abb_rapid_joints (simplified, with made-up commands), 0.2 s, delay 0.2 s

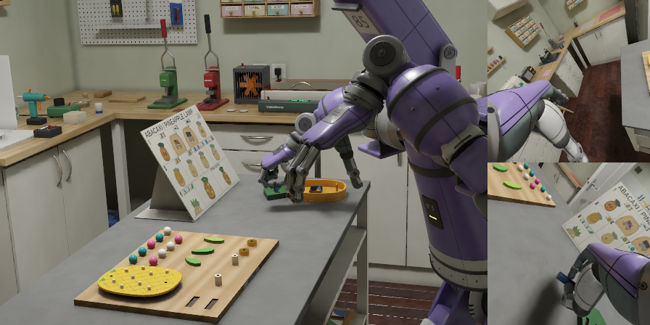R joints 104 136 -110 97 108 -27 -36, 118 -671 924, -5 -15 -99, 94 -33 0, 3, tips 18 33 106, 18 58 107, 6 45 64, -10 42 57. L joints 107 59 -40 124 79 -110 54, 427 234 1220, 0 0 -100, -100 0 0, 96, tips 15 12 123, 21 -106 124, 4 -106 125, -13 -107 122. Torso joints 459. Base. Camera 954 1235 1569, -35 -90 -26, -93 37 -4
T_ROB_R: MoveAbsJ [104.0,136.1,-110.1,96.6,108.4,-26.6,-36.3], v10, fine, tool0;
T_ROB_R: g_MoveTo 2.9;
T_ROB_R: Set_thumb [17.6,33.4,106.3];
T_ROB_R: Set_index [18.4,58.2,107.4];
T_ROB_R: Set_middle [6.4,44.5,64.4];
T_ROB_R: Set_ring [-9.8,42.1,57.3];
T_ROB_L: MoveAbsJ [106.7,59.5,-39.9,124.5,78.7,-110.3,53.8], v10, fine, tool0;
T_ROB_L: g_MoveTo 96.0;
T_ROB_L: Set_thumb [15.1,12.0,123.1];
T_ROB_L: Set_index [21.1,-105.7,124.2];
T_ROB_L: Set_middle [4.0,-106.2,125.3];
T_ROB_L: Set_ring [-12.5,-106.9,121.5];
Set_torso [458.6];
Set_base [0.0,0.0,0.0];

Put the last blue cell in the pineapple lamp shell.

T_ROB_R: MoveAbsJ [113.6,143.0,-110.3,80.7,116.5,-37.1,-53.0], v400, fine, tool0;
T_ROB_R: g_MoveTo 0.2;
T_ROB_R: Set_thumb [17.7,35.3,104.8];
T_ROB_R: Set_index [19.4,54.2,105.4];
T_ROB_R: Set_ring [-9.8,41.3,58.0];
T_ROB_L: MoveAbsJ [106.9,59.3,-39.9,124.4,78.7,-110.5,53.8], v10, fine, tool0;
Set_torso [457.7];
Set_base [-0.3,0.0,0.0];
